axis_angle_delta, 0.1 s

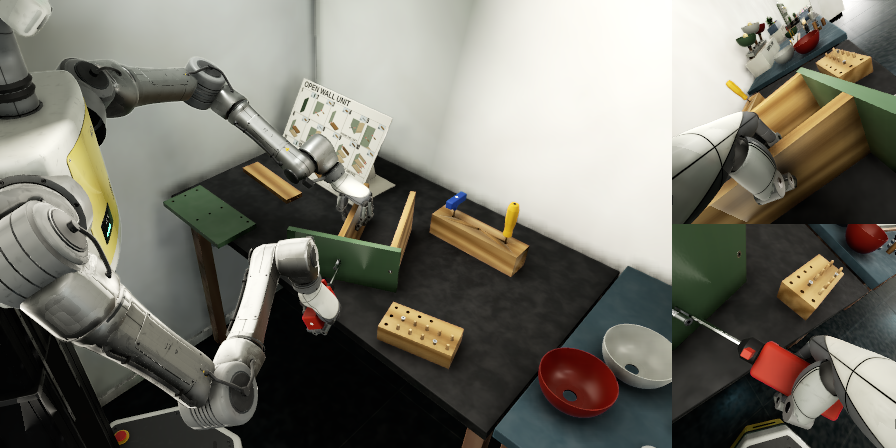R 490 47 775, -29 33 -90, 74 -52 -43, 0, tips 17 40 129, 24 57 132, 6 49 130, -11 57 130. L 675 298 842, 5 -2 -100, -82 57 -5, 10, tips 15 -31 134, 26 -57 135, 6 -57 135, -11 -57 132. Base. Camera 313 -802 1736, 21 76 -61, 96 -26 0

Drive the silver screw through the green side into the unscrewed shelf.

right position: -0.6 -0.9 0.0; rotation: -0.61 0.01 0.79 0.3; thumb: 0.1 2.3 -0.8; index: -0.2 -1.3 -0.5; middle: -0.1 -0.1 0.0; ring: -0.1 -0.2 0.0
left position: -0.4 0.0 -1.1; rotation: 0.12 0.99 -0.06 0.4; gripper: 0.0; thumb: 0.4 -3.7 -1.6; index: -0.5 2.1 -1.0; middle: -0.1 1.1 -0.6; ring: 0.0 0.5 -0.2
base: 0.0 0.0 0.0
